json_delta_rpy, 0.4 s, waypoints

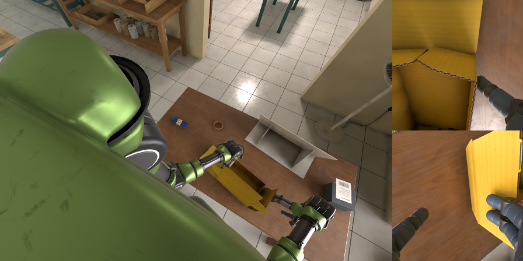R 422 -212 885, -7 50 -86, 5 86 50, 76, tips 0 -47 145, 12 46 147, -12 46 147. L 459 103 841, -12 -11 -99, 99 -6 -11, 107, tips 0 31 146, 12 -94 133, -12 -93 134. Base. Camera 78 45 1810, 35 34 -88, 70 -72 0

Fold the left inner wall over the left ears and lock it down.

{"right": {"position": {"x": -0.5, "y": 77.3, "z": 12.4}, "rotation": {"roll": 2.8, "pitch": 0.1, "yaw": 0.0}, "grip": 0.61, "index": {"index_x": 0.0, "index_y": 0.2, "index_z": 0.0}, "middle": {"middle_x": 0.0, "middle_y": -0.1, "middle_z": 0.1}}, "left": {"position": {"x": -1.9, "y": 0.2, "z": -7.8}, "rotation": {"roll": -0.5, "pitch": -2.8, "yaw": 0.3}, "grip": 0.73, "thumb": {"thumb_x": 0.0, "thumb_y": -5.6, "thumb_z": -1.1}, "index": {"index_x": 0.0, "index_y": 10.3, "index_z": 4.7}, "middle": {"middle_x": 0.0, "middle_y": 0.1, "middle_z": 0.1}}}
